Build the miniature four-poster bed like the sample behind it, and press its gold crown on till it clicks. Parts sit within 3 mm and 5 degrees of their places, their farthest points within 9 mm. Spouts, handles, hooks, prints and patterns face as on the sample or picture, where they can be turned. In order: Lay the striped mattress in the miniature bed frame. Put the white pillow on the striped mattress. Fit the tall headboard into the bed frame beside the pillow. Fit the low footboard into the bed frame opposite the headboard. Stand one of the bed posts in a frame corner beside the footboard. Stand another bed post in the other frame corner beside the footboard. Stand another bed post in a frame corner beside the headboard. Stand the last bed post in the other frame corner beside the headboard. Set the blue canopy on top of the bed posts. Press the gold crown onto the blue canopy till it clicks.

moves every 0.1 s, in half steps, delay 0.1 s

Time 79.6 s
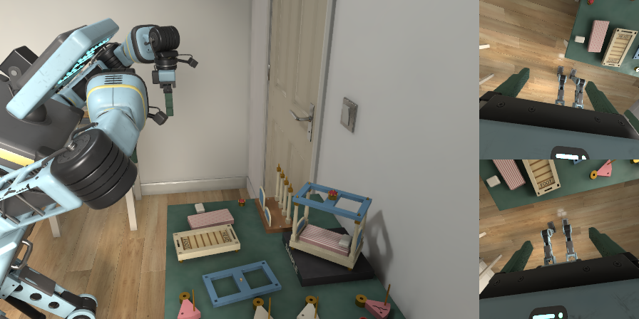C525 R434603453499600500520500402110e446562378 L444590537500600500520500402110e388559585

hold
R500496500e505508504 L500496500e507506502
R500484500e514516509 L498484501e517514503
R500470500e518514514 L498468501e522512503
R498458501e515502517 L499456498502500499500e522498499
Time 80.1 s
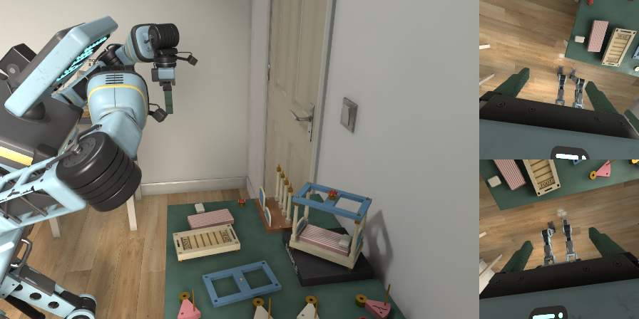C525 R434599453499600500520501402110e448564379 L443586537500600500520500402110e391561585

R497446500500500497500e509490519 L499446498500500497500e518486494
R497446500e505486516 L497444500e512478493
R499450498e501478512 L498448501e502464493
R500452500e496472508 L500450500e495452494
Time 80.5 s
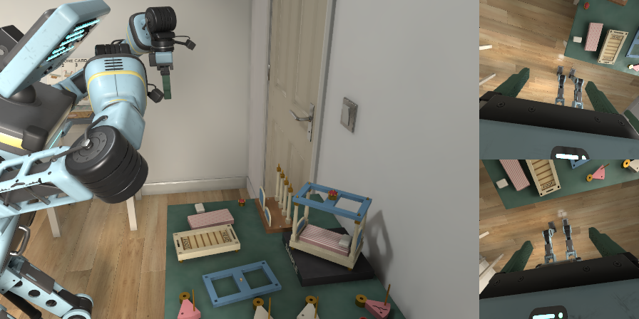C525 R433588453501600501520501402110e450562382 L443575537501600500520500402110e394558584

R500456500e492470506 L499456498e492454493
R497458500e492470506 L499460498e491458494
R499464498499500498500e491474504 L498464501e492464496
R500464500e490472503 L498462501e491462494
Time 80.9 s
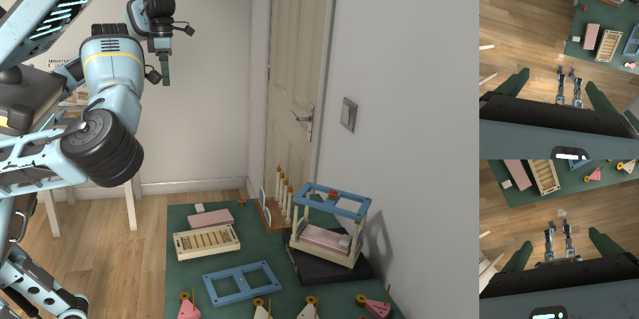C525 R433578452501600501520500402110e448555384 L443564537501600500520500402110e392546583

R498466501e487476502 L500464500e491464491
R500466500e484478502 L502466499e493464490
R503466500e480474500 L503468500e489462488
R503482500500500503500e479484498 L503484500e486470488
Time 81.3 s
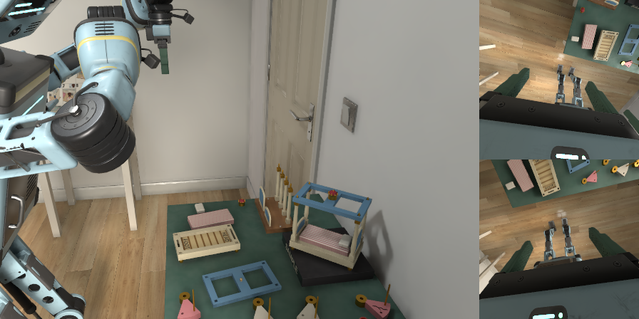C525 R433569453502600501520500402110e444549384 L443556537501600500519500402110e390537580

R503498500499500506500e488504501 L506502501500500503500e494486492
R506504501 L506506501500500503500
R504508499 L504510502
hold
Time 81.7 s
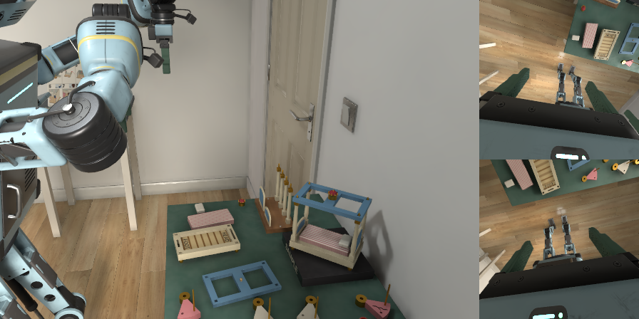C525 R434570453499600500520500402110e443550384 L444558537499600500520500402110e389536579

L497492500
hold
B502500495
B507501484
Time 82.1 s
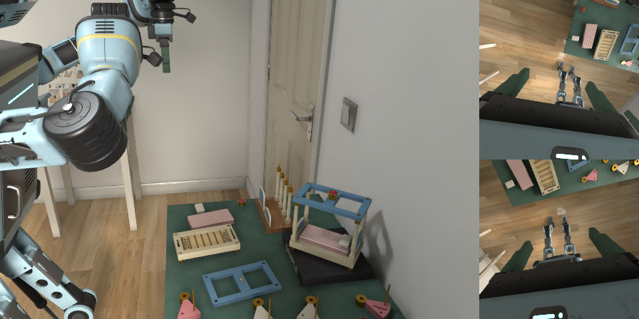C525 R434570452499600500520500402110e443550384 L444557536500600500519500402110e390536579

B514503468
B521504453
B527505442
B530505435
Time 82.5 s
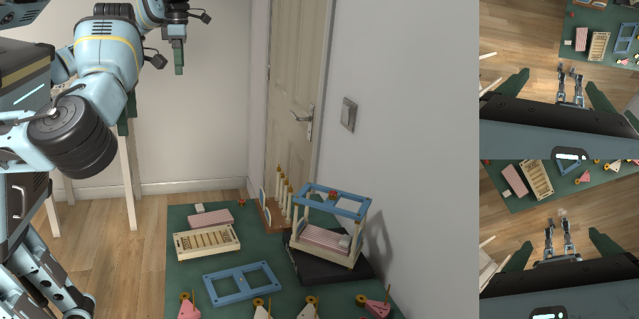C525 R440570444499600500507500400110e440550374 L461557526500600500506500400110e413536575

B532505431
B531505432
B528504437
B524504445
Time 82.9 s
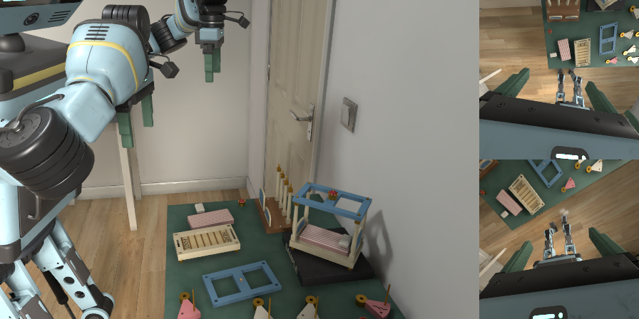C525 R449570428499600501486501401110e434549361 L487557504499600500486500401110e449536562

B519503457
B512502472
B505501488
hold
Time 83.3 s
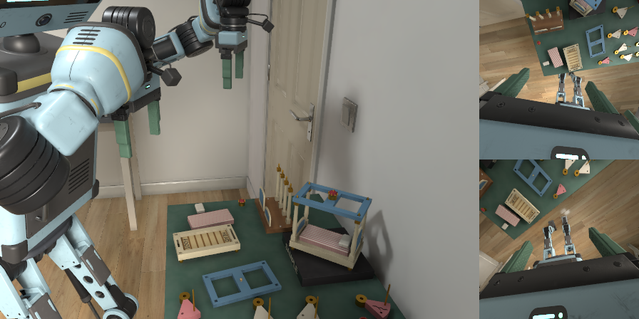C525 R452570420499600501477501403110e431549355 L496557492499600501477501403110e464536554

hold
hold
hold
hold
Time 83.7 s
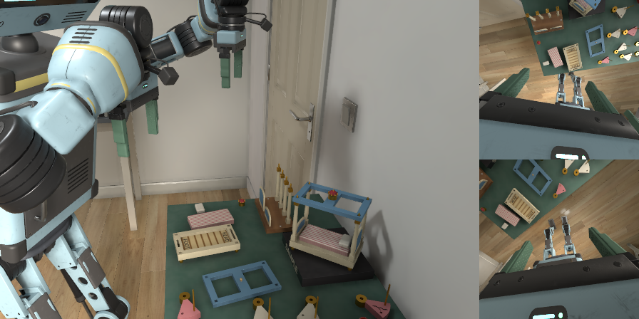C525 R451570421500600501477500403110e431549355 L495557493500600500477500403110e463536555

hold
hold
R497506490e489492485 L498496501
R497514475e475486469 L496498501e494490505
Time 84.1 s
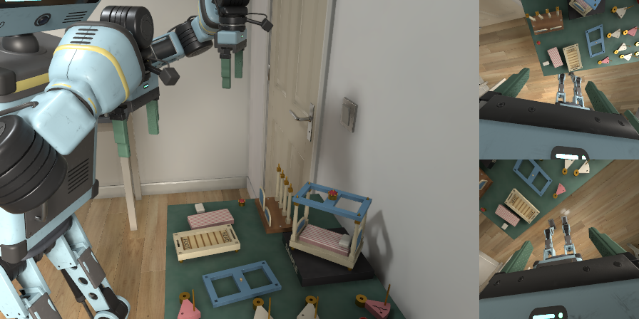C525 R451570420500600500477500403110e430549354 L495557493500600500477500403110e463536555

R493522456e460482452 L493518500e489490515
R490528443e446480440 L490542503500498500470e487496527
R489536431e436482436 L485576506500492500500e486506535
R488536427499500498500e428480436 L483592507499488498500e487518537
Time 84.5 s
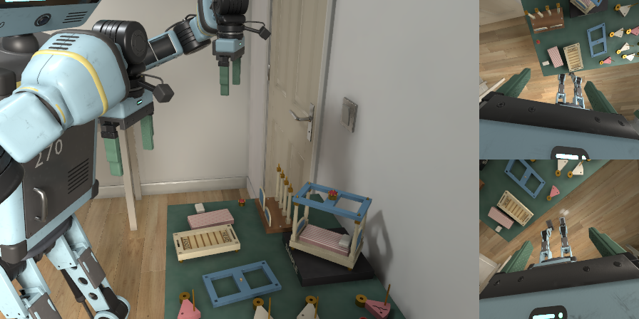C525 R449576408499600501477500403110e419545341 L493566494500600501479501402091e461535560

R488536429e435498446 L483602507500484500500e492534533
R490534435e449518458 L483608507500480500500e498544528
R493522450 L485604506500478500500e496542525
R495518469 L483606507498478501500e498544521
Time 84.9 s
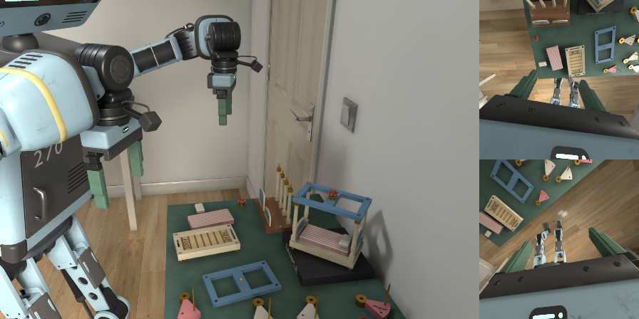C525 R447584395500600500477500403110e407547331 L489589495500600501493501400080e460544566

R498506487 L483604507498478501500e497546520
L483608507500478500500e499554516
L485604506499480498500
L483608507500480500500
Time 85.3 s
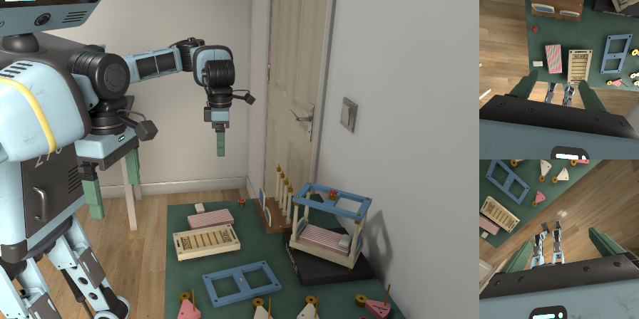C525 R447584393500600500477500403110e405547330 L485612497500600500509500400080e459554570

L483606507500478500500
L483604507500478500500
R500500500 L483604507499480498500
L483606507499480498500e499540498
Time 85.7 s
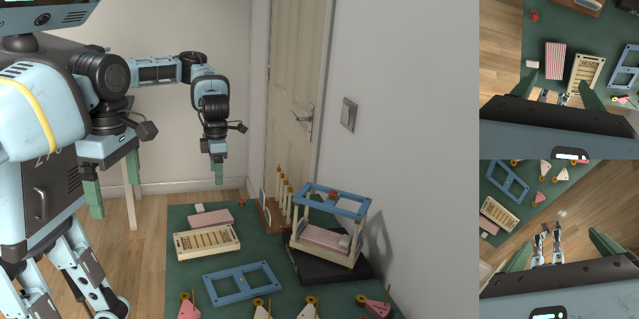C525 R447584393500600500477500403110e405547330 L482633498500600500524500403080e459562571

L483602507500482500500
L485594506500486500500
L488572504
L492548503
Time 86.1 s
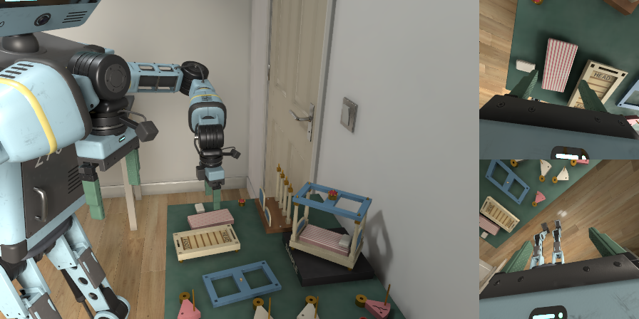C525 R447584393500600500477500403110e405547330 L478656500500600500535500406080e459573570

L497524502
hold
hold
L496512498
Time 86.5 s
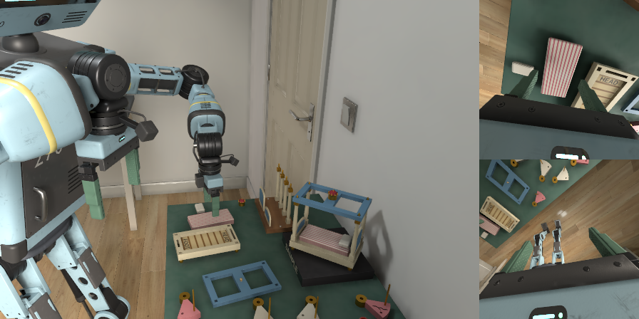C525 R447584393500600500477500403110e405547330 L477659500500600500535500406080e458575569

L493526498
L496540498
L500544500
L500538500
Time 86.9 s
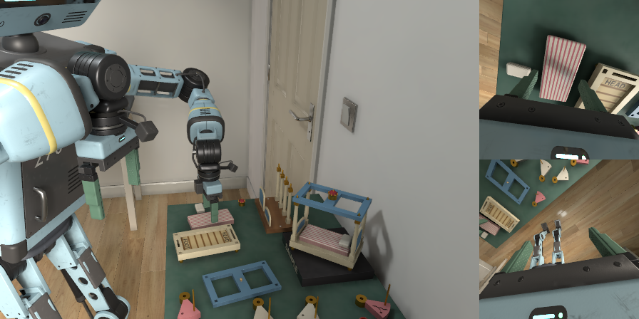C525 R447584393500600500477500403110e405547330 L476667500500600500535500406080e459579568

L500524500500500500500
L500512500
hold
hold
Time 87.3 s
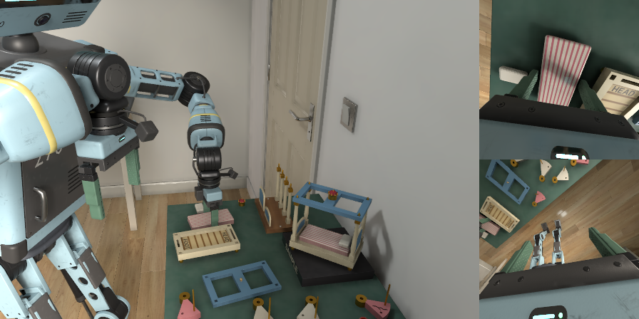C525 R447584393500600500477500403110e405547330 L476670500500600500535500406080e459580567

L500500500500500500484
hold
hold
hold
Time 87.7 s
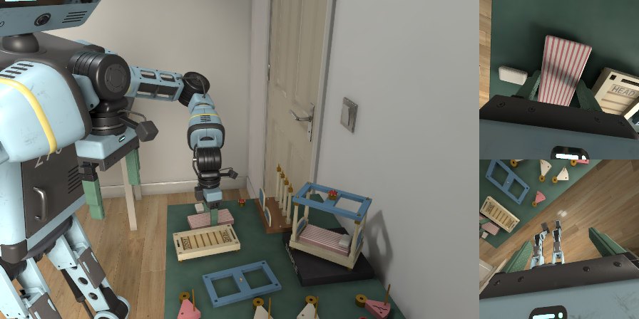C525 R447584393500600500477500403110e405547330 L476670500500600500535500406067e459580567

L500496500
L500482500500500500496
L501464494e504478502
L499446476e513472491
L497438452500502500500
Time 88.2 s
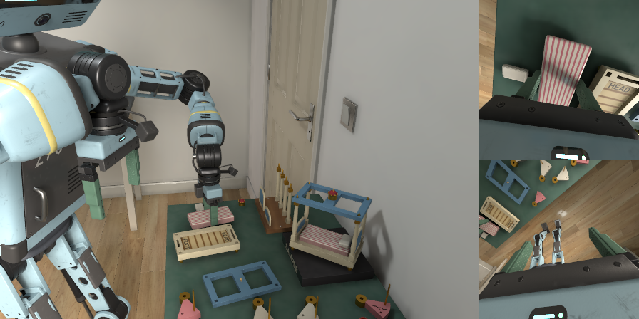C525 R447584393500600500477500403110e405547330 L477664499500600500535500406067e460577566

L497450425500504500500
L499468404500506500500
L499486397500506500500
L498498402500506500500
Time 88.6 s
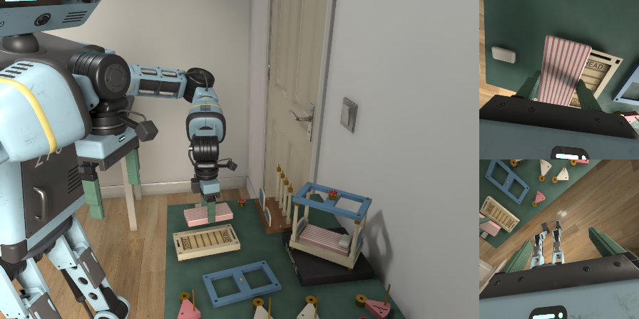C525 R447584393500600500477500403110e405547330 L476655481500600500532500405067e467576552

L498514432
L499522461
L499516486
L500506497
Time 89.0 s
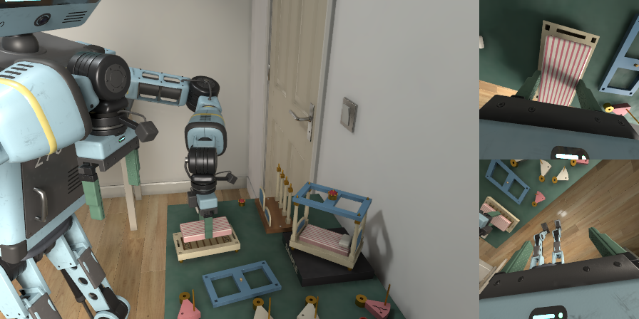C525 R447584393500600500477500403110e405547330 L476658468500600500530500405067e470579542

hold
hold
L500508500499502498500
L498516501
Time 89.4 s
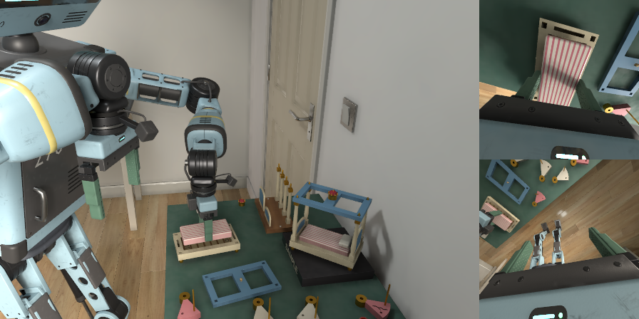C525 R447584393500600500477500403110e405547330 L476659468500600500529499404067e470580542

L498518501
L500516500
L500516500
L500514500
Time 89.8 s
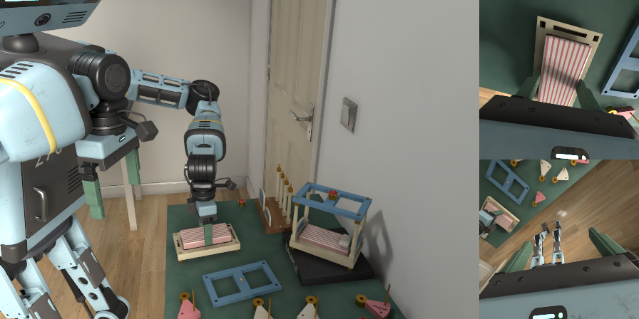C525 R447584393500600500477500403110e405547330 L476663468500600499529499404067e469582541

L500508500
hold
hold
L500500500500500500510
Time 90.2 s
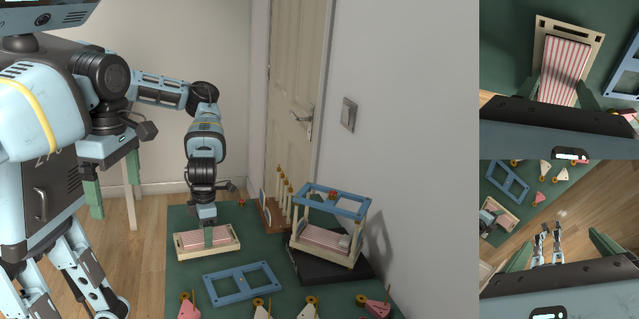C525 R447584393500600500477500403110e405547330 L476664468500600499529499404067e469582541

hold
hold
hold
L500492500
L500476500
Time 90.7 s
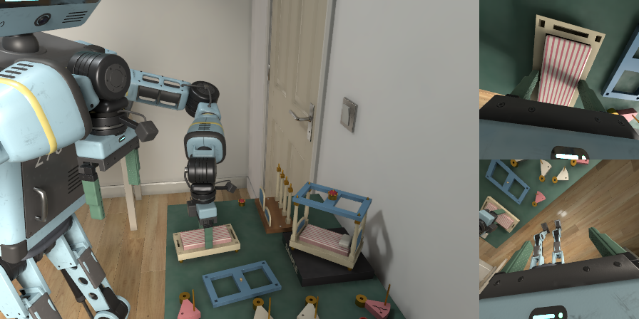C525 R447584393500600500477500403110e405547330 L475663468500600499529499404077e469582541

L498466511e502474516
L494468529
L490478554500500500486
L483492579
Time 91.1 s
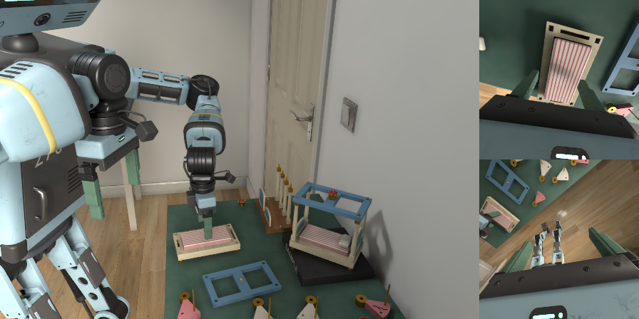C525 R447584393500600500477500403110e405547330 L474657475501600499529499404072e468577548

L481502596
L480508601
L478512603
L478514603501502502500
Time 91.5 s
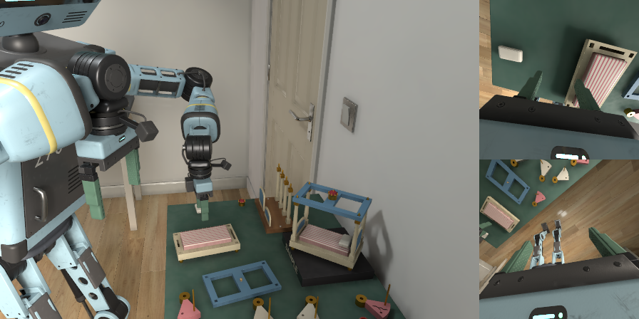C525 R447584393500600500477500403110e405547330 L470658496501600499529499404063e459575568

L480518599e445488575
L481524593e446488565
L486528572
L491528546
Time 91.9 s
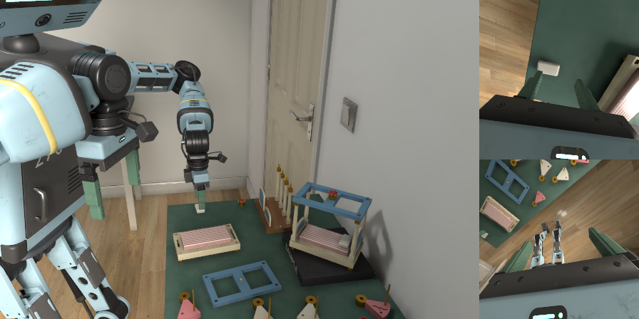C525 R447584393500600500477500403110e405547330 L466663516500600499528499404063e447573583

L495524524
L500510507
hold
hold
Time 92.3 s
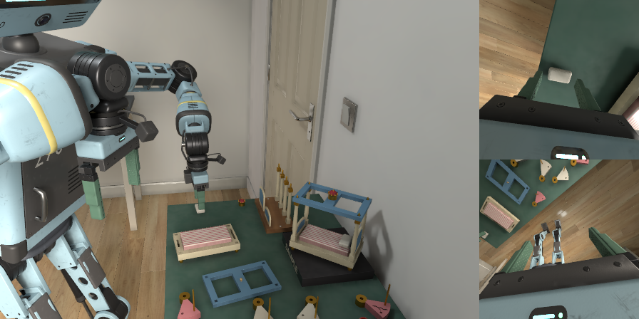C525 R447584393500600500477500403110e405547330 L466666519500600499528499404063e446574584

hold
L499514498
L500526497503500500500
L500528497
L500520500
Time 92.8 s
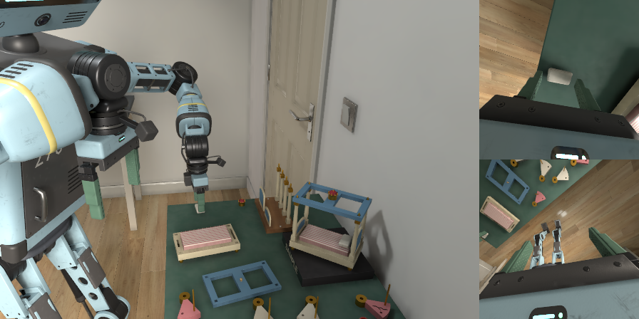C525 R447584393500600500477500403110e405547330 L466669518500600500528500404063e447576582

L498512501
hold
hold
L500500500500500500480
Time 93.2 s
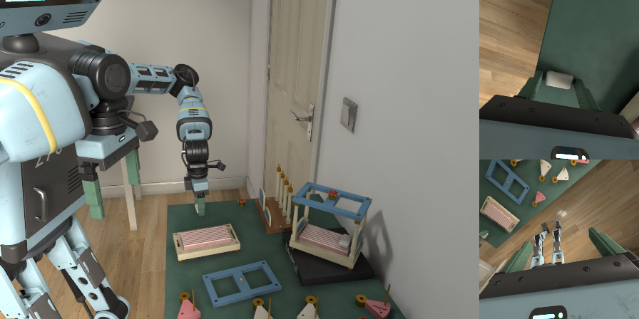C525 R447584393500600500477500403110e405547330 L466672518500600501528501404063e447577582

hold
hold
hold
hold
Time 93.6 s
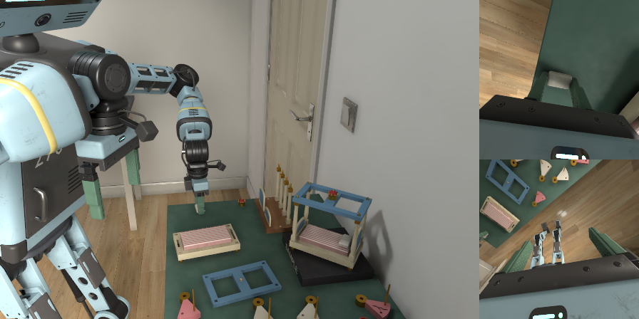C525 R447584393500600500477500403110e405547330 L466672518500600501528501404043e447577582

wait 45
L500498500
L502486499
L504470492
L513460473
L523458451
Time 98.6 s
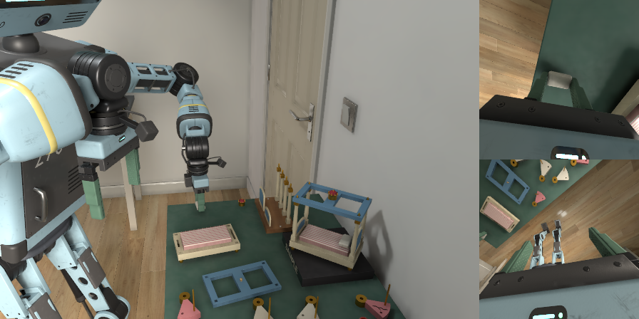C525 R447584393500600500477500403110e405547330 L467666516500600501528500404043e448575581

L534464428
L540470416498498501500
L542474412e556494427
L542476412
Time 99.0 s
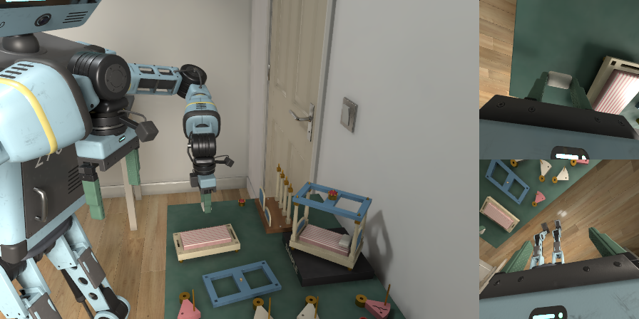C525 R447584393500600500477500403110e405547330 L475659499499600500529500404043e459574568

L542478412
L541480413
L539486417
L536494427
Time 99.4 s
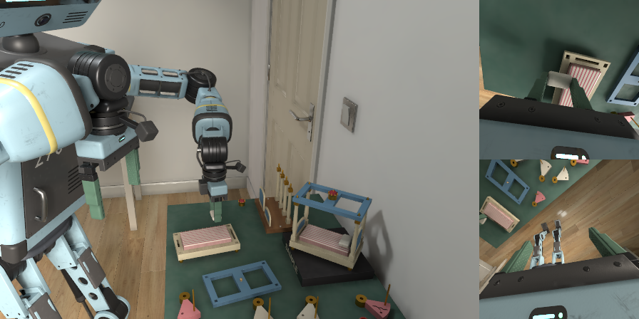C525 R447584393500600500477500403110e405547330 L483655482499600500529500404043e466574555

L525508450
L514516472499498498500
L506512488
hold
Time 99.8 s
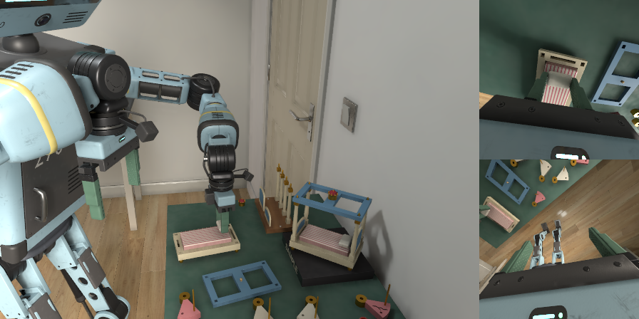C525 R447584393500600500477500403110e405547330 L488657472500600500530500405043e470577543

hold
hold
L501510502500502500500
L501518502
L500518500
